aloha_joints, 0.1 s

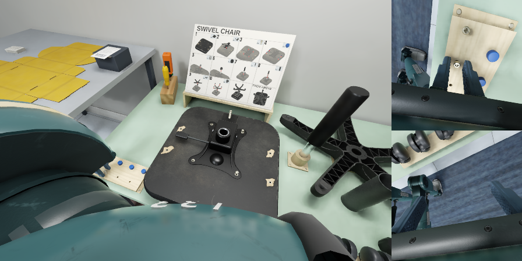R joints 86 105 -81 130 -86 93 -154, 268 -422 250, -1 0 -100, 0 -100 0, 110. L joints 48 107 -103 118 71 -38 -60, 171 493 30, 0 0 -100, 98 20 0, 22. Torso joints 261. Base. Head 32 48. Camera 96 41 587, 57 35 -74, 52 -85 0
[0.844, 1.860, -1.802, 2.051, 1.237, -0.662, -1.039, 0.20, 1.495, 1.827, -1.422, 2.271, -1.503, 1.626, -2.693, 1.00, 0.261, 0.000, 0.000, 0.000, 0.552, 0.837]

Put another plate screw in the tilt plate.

[0.844, 1.861, -1.800, 2.055, 1.236, -0.666, -1.037, 0.00, 1.495, 1.827, -1.422, 2.271, -1.503, 1.626, -2.693, 1.00, 0.261, 0.000, 0.000, 0.000, 0.552, 0.837]
